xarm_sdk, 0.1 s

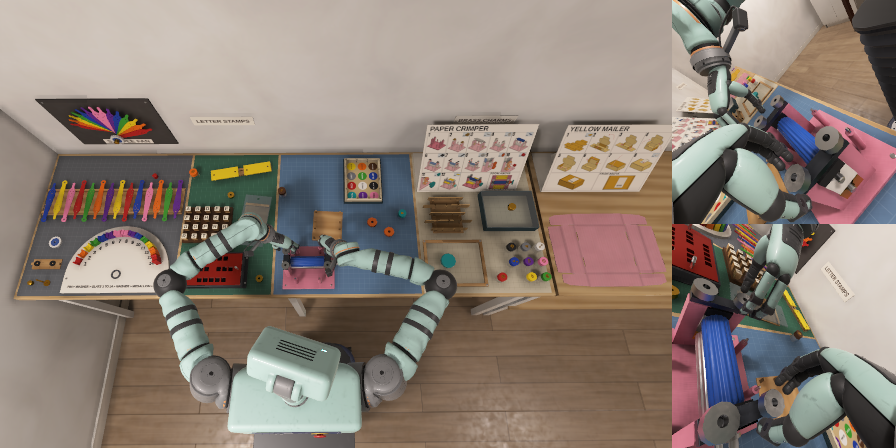R 505 -75 146, 0 0 -100, 81 59 0, 37, tips 12 14 104, 20 64 106, 6 64 105. L 507 75 146, 0 0 -100, 10 99 0, 38, tips 13 -14 104, 20 -64 105, 5 -64 105. Base. Camera 103 -98 1420, 37 -1 -93, -1 -100 0
right.set_servo_cartesian([504.9, -75.2, 146.0, -180.0, 0.1, 126.2])
right.set_gripper_position(394)
right.move_thumb(12.5, 14.3, 104.1)
right.move_index(20.0, 64.4, 105.6)
right.move_middle(5.5, 64.1, 105.0)
left.set_servo_cartesian([506.7, 74.9, 145.7, -180.0, 0.0, 174.0])
left.set_gripper_position(398)
left.move_thumb(12.7, -13.9, 104.4)
left.move_index(20.0, -64.4, 105.5)
left.move_middle(5.1, -64.2, 105.4)
base.move(0.0, 0.0, 0.0)

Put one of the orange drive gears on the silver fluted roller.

right.set_servo_cartesian([510.1, -81.3, 162.5, -180.0, 0.0, 126.2])
right.set_gripper_position(542)
right.move_thumb(12.5, 6.3, 104.1)
right.move_index(20.0, 72.4, 104.6)
right.move_middle(5.5, 72.1, 105.0)
left.set_servo_cartesian([505.9, 81.8, 165.2, -180.0, -0.1, 176.0])
left.set_gripper_position(396)
left.move_thumb(13.1, -14.0, 104.2)
left.move_index(20.0, -64.3, 105.5)
left.move_middle(5.2, -64.2, 105.4)
base.move(-0.1, 0.1, 0.0)
